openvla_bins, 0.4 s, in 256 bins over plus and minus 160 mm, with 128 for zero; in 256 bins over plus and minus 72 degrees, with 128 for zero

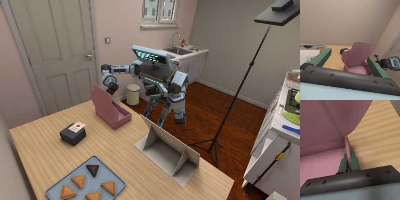R -430 59 1304, -50 86 -1, -74 -43 52, 9. L -7 -56 1044, -95 15 -28, -32 -57 75, 110. Base. Camera 850, 10 -84 -54

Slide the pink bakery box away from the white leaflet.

74 106 153 128 128 128 20 128 128 128 128 128 128 255 128 128 128
